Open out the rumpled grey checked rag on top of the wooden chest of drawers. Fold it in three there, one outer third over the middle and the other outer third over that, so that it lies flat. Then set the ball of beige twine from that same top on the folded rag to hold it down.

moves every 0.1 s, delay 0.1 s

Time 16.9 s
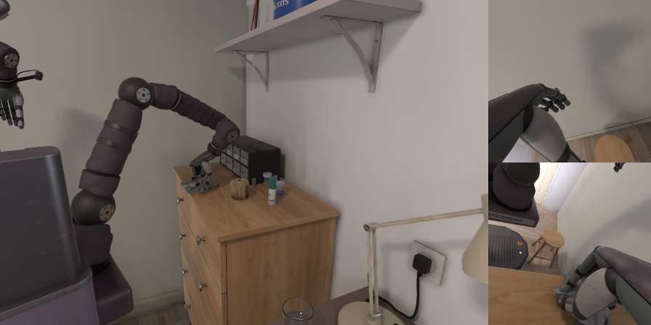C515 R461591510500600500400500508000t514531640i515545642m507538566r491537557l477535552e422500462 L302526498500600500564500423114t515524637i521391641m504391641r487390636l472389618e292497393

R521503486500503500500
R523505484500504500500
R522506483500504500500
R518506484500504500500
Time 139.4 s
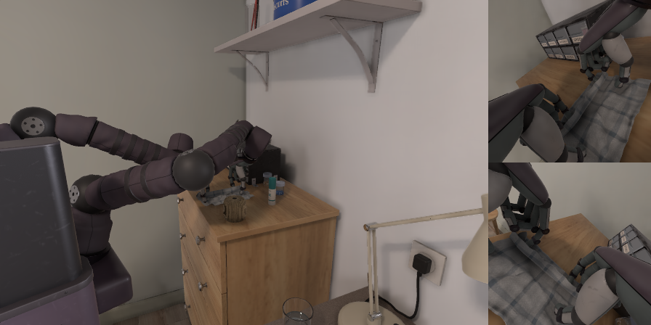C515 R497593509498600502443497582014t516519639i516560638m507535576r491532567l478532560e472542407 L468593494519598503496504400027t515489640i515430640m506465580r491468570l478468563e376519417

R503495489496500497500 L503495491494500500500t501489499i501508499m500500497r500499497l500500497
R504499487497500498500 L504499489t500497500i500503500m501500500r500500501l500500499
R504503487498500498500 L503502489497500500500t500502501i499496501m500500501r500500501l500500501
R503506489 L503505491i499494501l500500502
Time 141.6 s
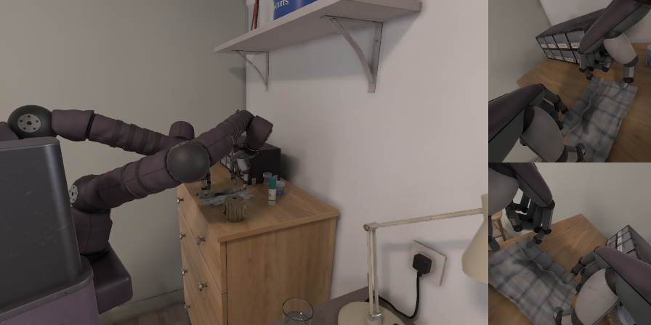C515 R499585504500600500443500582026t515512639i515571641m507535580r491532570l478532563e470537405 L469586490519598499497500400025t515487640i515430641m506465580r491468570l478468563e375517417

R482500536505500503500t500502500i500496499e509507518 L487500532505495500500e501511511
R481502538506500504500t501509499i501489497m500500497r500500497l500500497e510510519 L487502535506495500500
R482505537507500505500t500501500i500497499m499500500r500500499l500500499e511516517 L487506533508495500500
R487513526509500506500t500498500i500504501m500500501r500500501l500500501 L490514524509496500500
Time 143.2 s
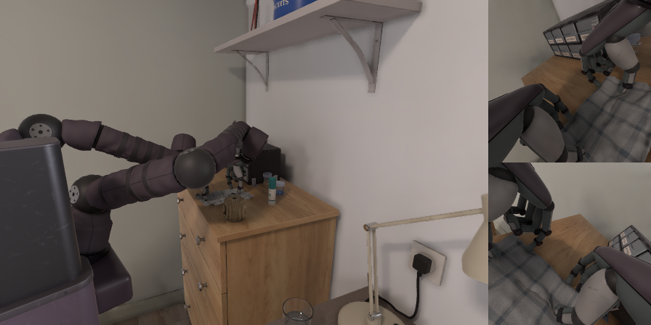C515 R494594513497600504443495582022t515515639i515568641m507535580r491532570l478532563e473542409 L467595499519598506505505400024t515487639i515430641m506465580r491468570l478468563e377523420

R498485500500500500500 L499486501499500500500
R498476501 L498477501499500500500
R498471501 L497472501
R498477502 L497477501
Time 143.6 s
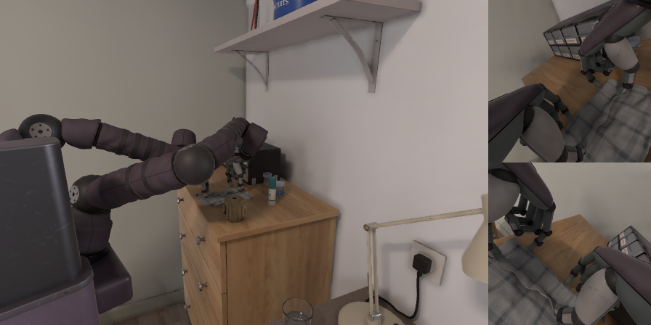C515 R494590513498600503443497582022t515515639i515568641m507535580r491532570l478532563e472540409 L467590499519598504505503400024t515487639i515430641m506465580r491468570l478468563e377523421

R498486501
hold
hold
hold
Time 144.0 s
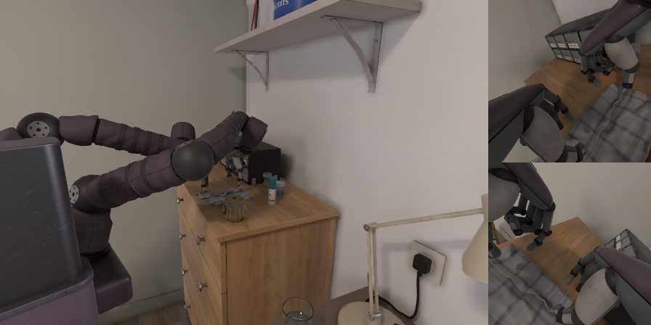C515 R494586513498600503443497582022t515515639i515568641m507535580r491532570l478532563e472537410 L467586499519598503505503400024t515487639i515430641m506465580r491468570l478468563e376522421

hold
R496502493498497499500 L490500496498505500500
R493505487496493497500 L482503493497509500500
R490510480495490496500 L475508491496513500500
R488514477495490496500 L475514490496513500500
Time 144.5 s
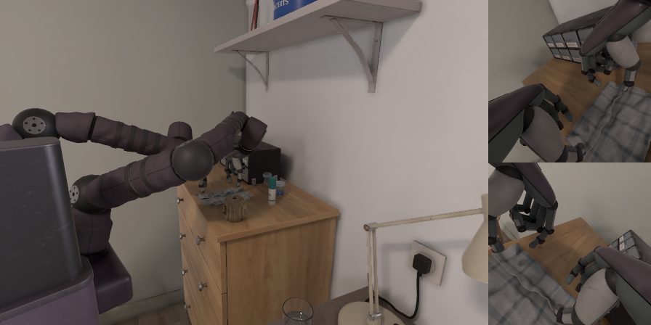C515 R493587511500600500440499580022t515515639i515568641m507535580r491532570l478532563e471537410 L464586498518598501499501400024t515487639i515430641m506465580r491468570l478468563e374520421

R491515478496492496500 L481518492
R494514481496496497500 L489519495498505500500
R499509483497498497500e498503491 L495516498
R503505485497500497500 L497512500
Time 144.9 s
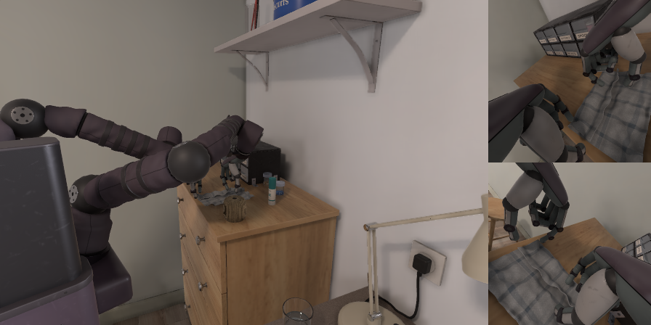C515 R491592504504600496434506575022t515515639i515568641m507535580r491532570l478532563e470537406 L459592495518598496489498401024t515487639i515430641m506465580r491468570l478468563e367514422

R506504488 L498507500
R510503491498500499500
R515503498
R521502505
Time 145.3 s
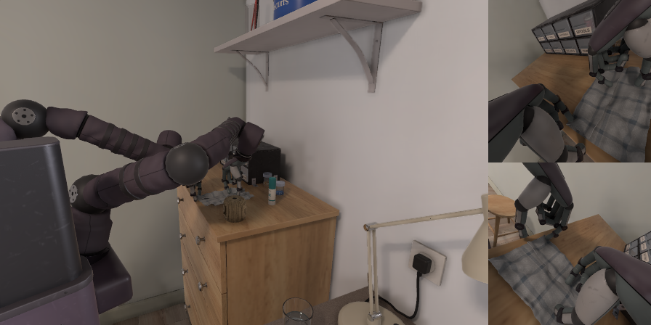C515 R494593500506600494434508574022t515515639i515568641m507535580r491532570l478532563e470538404 L459594495518598496489498401024t515487639i515430641m506465580r491468570l478468563e367514423

R524501511
R526500514
R526499515
R524500514
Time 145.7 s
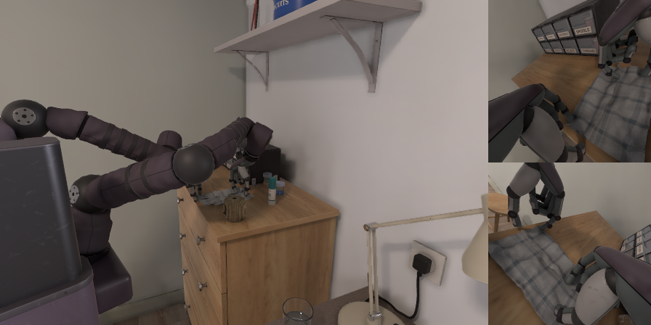C515 R500594503505600493434509574022t515515639i515568641m507535580r491532570l478532563e472539409 L459594495518598496489498401024t515487639i515430641m506465580r491468570l478468563e367514423

R517500511
R509499506 L498498500
R503492503 L498491500
R500483500 L499482499
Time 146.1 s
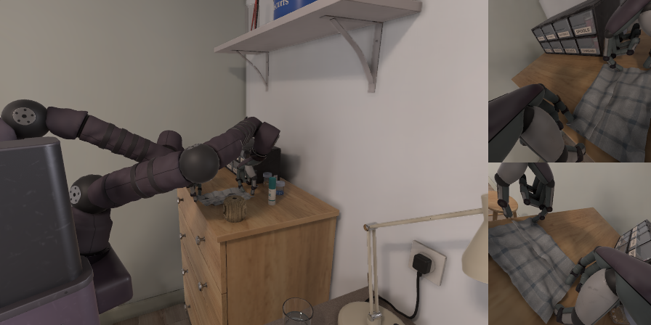C515 R507594507505600493434509574022t515515639i515568641m507535580r491532570l478532563e474541415 L459594495518598496489498401024t515487639i515430641m506465580r491468570l478468563e367514422

R498475497501501500500 L505475495500499499500
R497473492502503501500 L512472490500497499500
R496479487503505502500 L520478483501494500500
R495487483503506502500 L527486477501493500500
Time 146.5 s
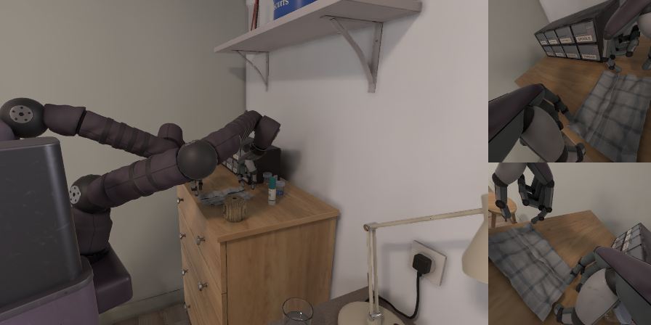C515 R507587505505600494435508575022t515515639i515568641m507535580r491532570l478532563e473538415 L461587494519598496491498400024t515487639i515430641m506465580r491468570l478468563e367513421

R495494480504506503500e494504475 L531494473502492500500e528515486
R494497480504506503500e494506474 L532497473502491500500e527519489
R494499482503506503500e494507477 L528499476501492500500e523520495
R495499486503505502500 L522499481501493500500e518520499
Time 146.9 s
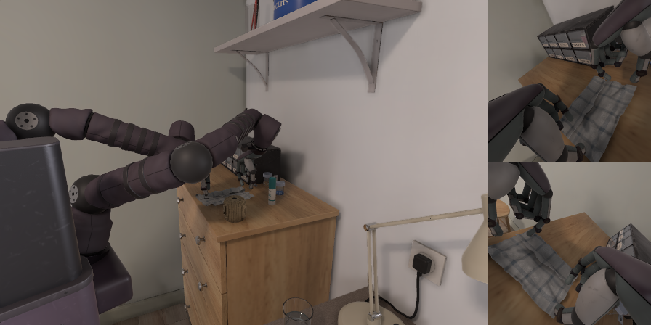C515 R506585500502600498440503580022t515515639i515568641m507535580r491532570l478532563e471538408 L471585486519598499500499400024t515487639i515430641m506465580r491468570l478468563e374516417

R496499491 L514499488
R497499496501502501500
R498499498
hold
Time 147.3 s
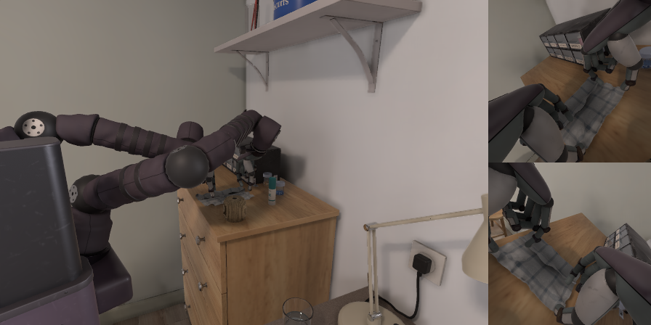C515 R505585497500600500443500582022t515515639i515568641m507535580r491532570l478532563e470539402 L476585482519598501505500400024t515487639i515430641m506465580r491468570l478468563e379521416

hold
R499502500t500506500i500494500 L499502500t500493500i500506500
R499505500i500490500 L499506500t500496500i500504499
R499509500i500495500 L499510500t501484498i502515496m500500497r500500498l500500498
R498512500t500504500i500495500 L499513500t500496500i500505500m500501500r500501500l500501500
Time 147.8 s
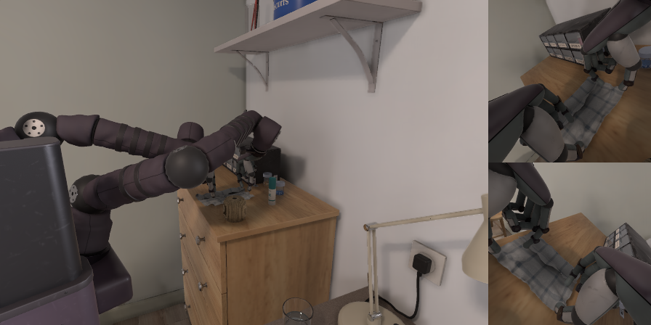C515 R505586497500600500443500582015t515519639i515563641m507535580r491532570l478532563e470539402 L476586482519598501505500400018t515482640i515434640m506465580r491468570l478468563e379521416

R498514500 L498514500t500497500i500502501m500500501r500500501
R498515500t500503500 L498516500t499500501i499500502r500500501l500500501
R499515500i500496499 L498515500t501491498i501509497m500499499r500499499l500499499
R499514500t500511498i501488496m500500497r500500497l500500498 L498515500t502476493i503523490m500500496r500500496l500499497
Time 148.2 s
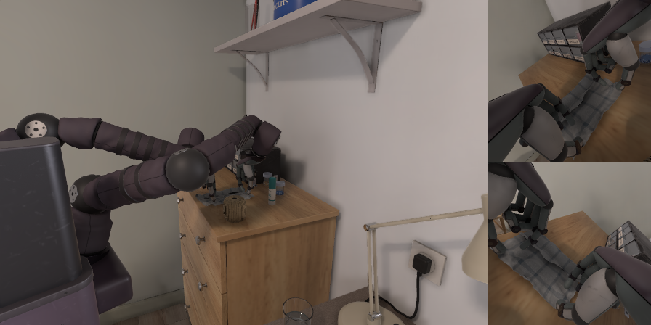C515 R505590497500600500443500582009t515523639i515559641m507535580r491532570l478532563e470541402 L476590482519598501505500400010t515477639i515439640m506465580r491468570l478469563e379522417

R499513500t500503500i500496499m500500499r500500499l500500499 L499513500t500495499i500505499m500500499r500500499l501500500
R498511500t500500501i500504501m500500501r500500501 L499511500t500491498i500508498m500500498r500500498l500500498
Ri499508502r500500502l500500501 Lt499511503i498489505m500500503r500500503l500500502
Rr500500501
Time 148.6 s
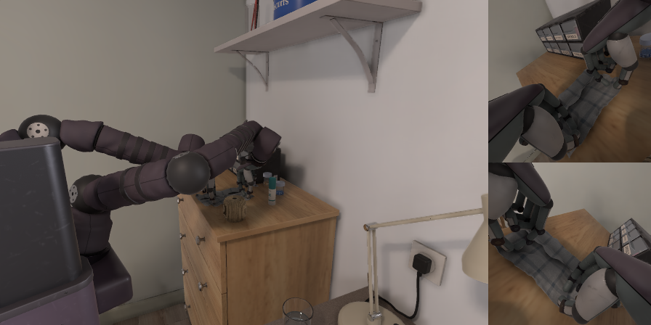C515 R505595497500600500443500582002t515528639i516554639m507535579r491532569l478532562e470543401 L476594482519598501505500400000t516465637i516451637m507465578r491468568l478468561e380523417

hold
Rt500498500
Lt500503501
hold
Rt500504500i500496500 Lt500496501i500505500
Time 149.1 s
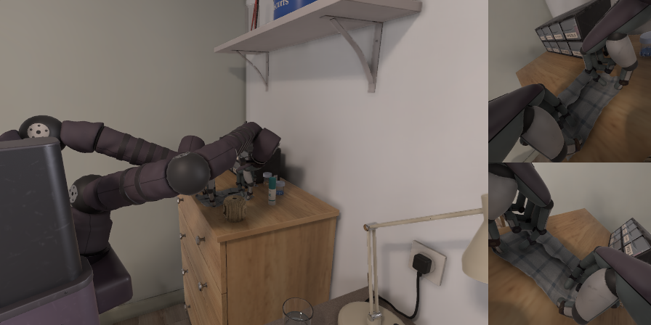C515 R505595497500600500443500582006t515526639i515558640m507535580r491532570l478532563e470543401 L476595482519598501505500400005t515474639i515442641m507465580r491468570l478468563e380523417

Li500505500
Ri500496500 L498501500t500495500i500505500
R499501500t500504500i500495500 Lt500494500i500505500
Rt500504500 Li500505500
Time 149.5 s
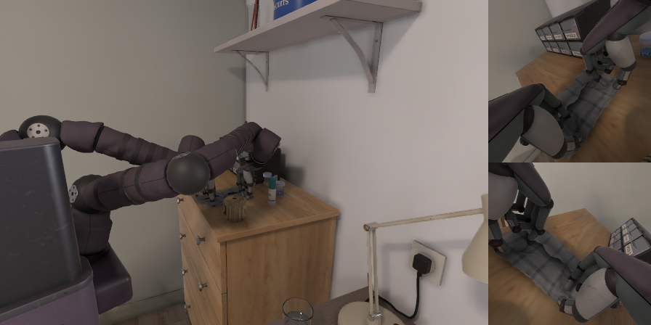C515 R505595497500600500443500582000t515530639i515555640m507535580r491532570l478532563e470543401 L476595482519598501504500400000t516470640i515447641m507465580r491468570l478468563e380523417

Rt500504500i500495500 Lt499495500i500505500
Rt500504500i500495500 Lt499495500i500506500
Rt500504500i500495500 Lt499495500i500506500
Rt500504500i500495500 Lt499495500i500506500
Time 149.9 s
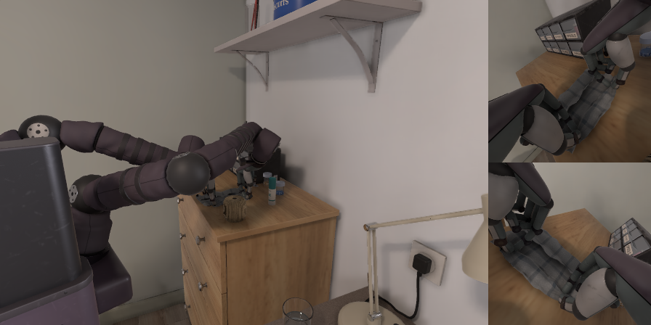C515 R505595497500600500443500582000t515533640i515549641m507535580r491532570l478532563e470543401 L476595482519598501504500400000t516465640i515452641m507465580r491468570l478468563e380523417

Rt500505500i500494500 Lt499493499i500504499
Rt500501500i500496500 Lt500493498i501508497m500500499r500500499
Rt501509498i502492497m500500499r500500499l500500499 Lt501487495i503514493m500500497r500500497l500500497
Rt501516495i503486493m500500496r500500496l500500497 Lt501481493i504520491m500500496r500500496
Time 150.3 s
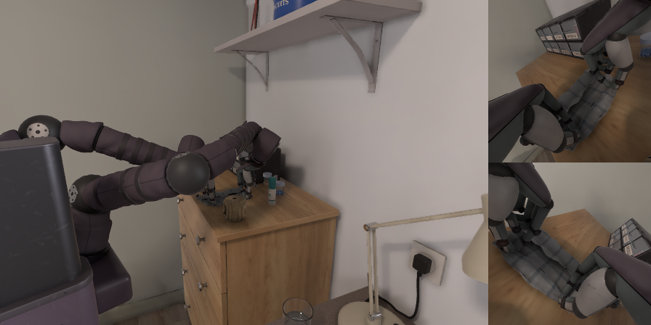C515 R504595497500600500443500582000t515532641i515547642m507535580r491532570l478532563e470543401 L476595482519598501505500400000t515463641i515454642m507465580r491468570l478468563e380523417

Rt502521493i504481490 Li504520490m500500496r500500496l500500497
Rm500500496r500500496l500501497 Lm500500496r500499496l500499497
R499502501i504481491m500500496r500501496l500501497 L498502500m500500496r500499496l500499497
Rm500500496l500501497 L498502501m500500496r500499497l500499497
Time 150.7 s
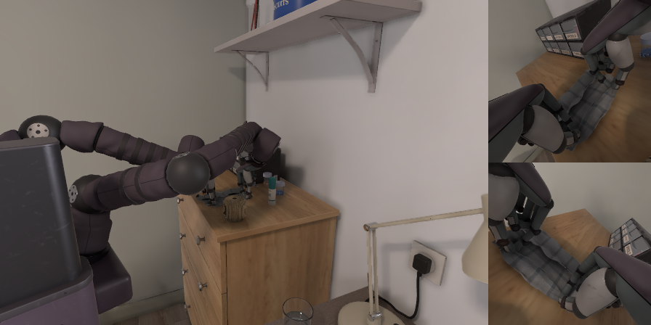C515 R505595497500600500443500582000t515533641i515547642m507536576r491532566l478532559e470543401 L476595482519598501505500400000t516463640i515454642m507464575r491467564l478467558e380523417

R498502502m500500496r500501497l500501497 L497502502m500500496r500499497l500499497
R498502503m500500496r500501497l500501497 Lm500500496r500499497l500499497
R497502503m500500496r500501497l500501497 L497502503m500500496r500499497l500499497
Rm500500496r500501497l500501497 Lm500499496r500499497
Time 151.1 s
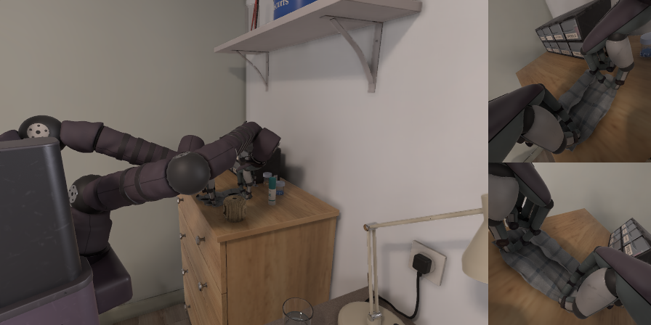C515 R504595497500600500443500582000t515533641i515547642m507536571r491534561l478534555e470543401 L476595483519598501504500400000t516463640i515454642m507464570r491466560l478466554e380523417

R498502502m500501496r500501497 Lr500499498l499499498
R498500502r500501498l500501498 L497501502m500499497r500498498l499499499
R497494504498500499500m499501498r500502498 L496494504497500498500
R495487507495500497500 L494487507495500496500
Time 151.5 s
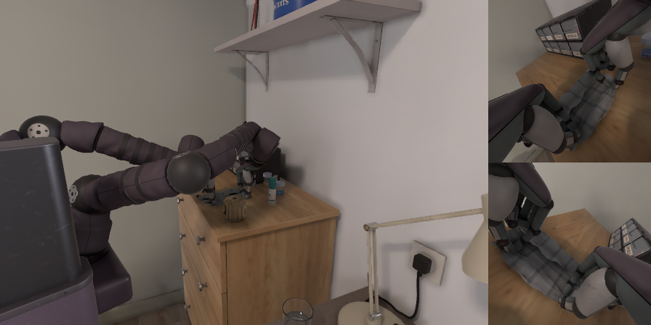C515 R504595498500600500443500582000t515533641i515547642m507537567r491535558l477535552e471543402 L476595483519598501504500400000t516463640i515454642m507463567r491464558l477465552e380524417

R492480513491500496500 L490480513491500493500
R489476518488500494500 L487477518488500491500t501481493
R487479522487500494500 L486480522486500490500
R487484523487500493500 L486485523486500490500
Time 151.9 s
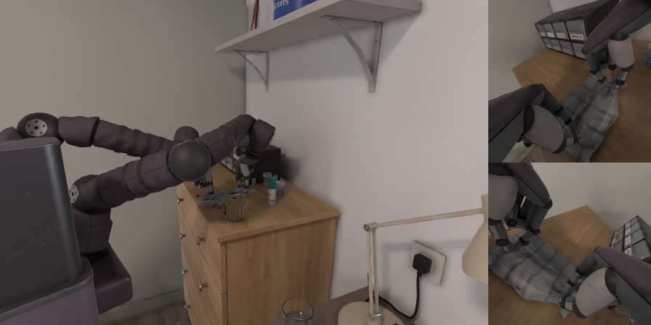C515 R502590501504599491443510582000t515533641i515547642m507537566r491537557l477535552e470537407 L474590487526596491504490401000t515463640i515454642m507463566r491463557l477465552e376522421

R491490517490500495500 L490491517490500493500t499498499i500501499m500500501r500500501
R494494510 L493495510i500500499m500501506r500503505l501502504
Lm500502509r500504508l501503506
Lt500495498i501505497m499502509r500503508l501502507
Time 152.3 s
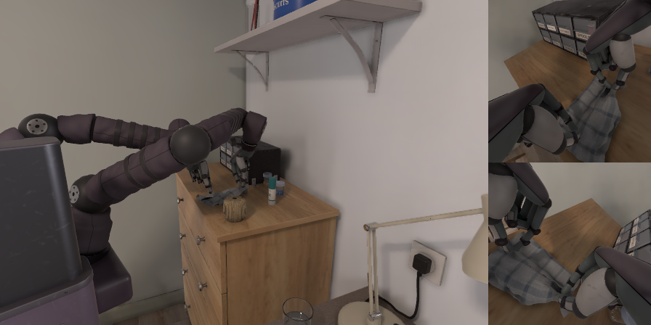C515 R500586506509598480444521580000t515533641i515547642m507537566r491537557l477535552e470529416 L471587491532593481503479402000t515464640i515452642m507464569r491465560l477466554e371523427

L498499500l500501504
Lt500495499
Lt500494499i501506498m500500499r500500499l500500499
Lm500499498r500499498
Lt500495498i501505498m500499497l500499498e499505505
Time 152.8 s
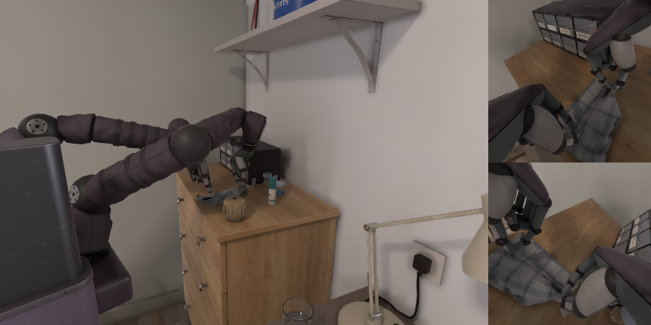C515 R500586506509598480444522580000t515533641i515547642m507537566r491537557l477535552e470529416 L471586491533593481503479402000t515463640i515452641m506465576r491467566l478468559e371523428

Lt500497498i501504498m500500499l500500499
Lm500501501r500501501l500500501e495508511
R500500498501500500500 L500499497501500501500t500497499
R503503492504500502500 L504499490504501504500t500502500i500499499m500500502r500501502l500501502e505506501
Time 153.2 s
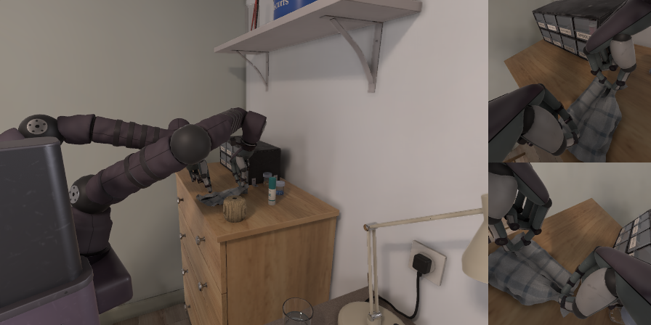C515 R500586506509598480444522580000t515533641i515547642m507537566r491537557l477535552e469529416 L471586491532593481503479402000t515464639i515452641m507465574r491466565l478467558e370524429

R506506485508500504500 L508498482508502509500t500509500i500491500m500500503r500501504l500501503
R509511479511500507500 L512499474512502513500t500513500i500487500r500501504l500501503
R510514477511500509500 L513500471513502515500m500500503r500500503
R511517479509501510500e507534479 L512502472513501514500t500505500l500500501
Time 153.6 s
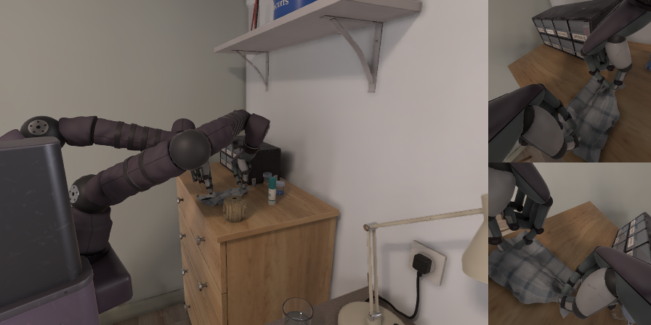C515 R502588503506599486443514581000t515533641i515547642m507537566r491537557l477535552e470532411 L473586488525596487503486401001t515471639i515445641m507465578r491468569l478468561e373525427

R508516483507501510500 L510503477511501512500m500500502
R505512490 L506501485
L502500492504500504500
hold
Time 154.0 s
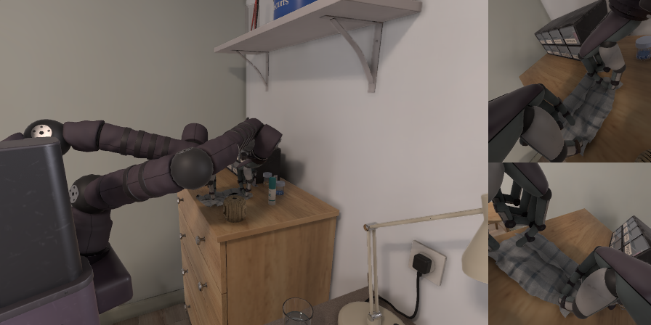C515 R504593498495600495443501582000t515533641i515547642m507537566r491537557l477535552e472542405 L476587480512599499503499400009t515476639i515439641m507465580r491468570l478468562e381526419

hold
hold
L503508502503500500500e504510503
L506514504506500500500e506516505
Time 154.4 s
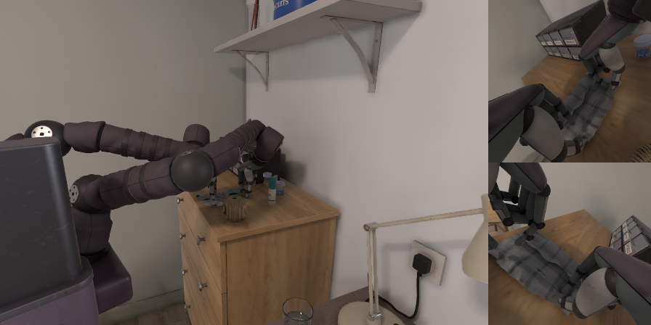C515 R505594497495600496443500582000t515533641i515547642m507537566r491537557l477535552e472543405 L476587480510599500503500400009t515476639i515439641m507465580r491468570l478468562e381527419

L506516504506500500500
L504510503
L501504501
hold
